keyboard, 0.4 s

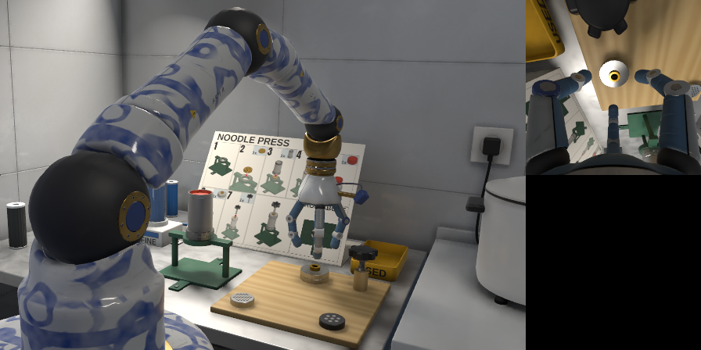R 122 337 991, 0 100 -1, -90 0 -44, 70, tips 0 -43 147, 37 22 147, -37 22 147. Base. Camera 1202, 1 19 98, 100 -4 0

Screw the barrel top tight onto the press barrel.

> a1 f19 s1
